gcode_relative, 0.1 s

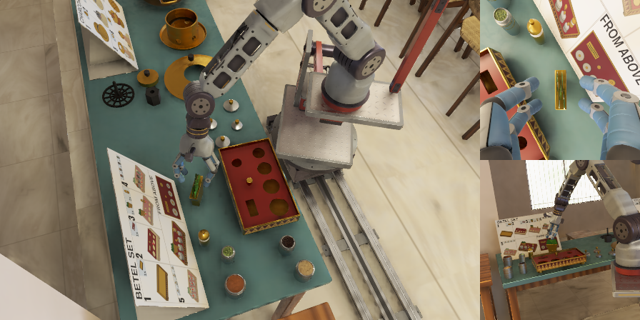R 774 -441 138, 38 -1 -92, -1 -100 1, 56, tips 18 -36 146, 18 35 146, -18 36 147, -18 -36 146. Base. Camera 1305 -248 1105, -53 -6 -84, -17 99 3

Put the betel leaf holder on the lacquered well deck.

G91 G1 X0.2 Y-0.6 Z-6.3 A0.1 B0.0 C-0.5 S54.0
M100 (thumb) 0.0 2.2 0.0
M100 (index) 0.0 -1.3 0.0
M100 (middle) 0.0 -2.3 0.0
M100 (ring) 0.0 2.2 0.0
